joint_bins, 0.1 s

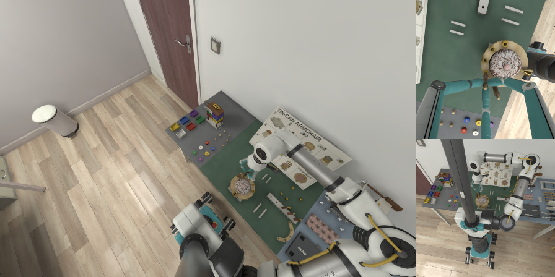R joints 124 20 -102 106 -64 83 97, 396 47 996, -3 -1 -100, -96 27 3, 8, tips 0 -11 199, 9 5 198, -8 5 198. Torso joints 269. Base. Camera 114 42 1773, 30 33 -89, 74 -68 0

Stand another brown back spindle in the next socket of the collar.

129 126 127 129 127 128 130 0 128 128 128 128 128 128 128 128 128 128 128 128 128
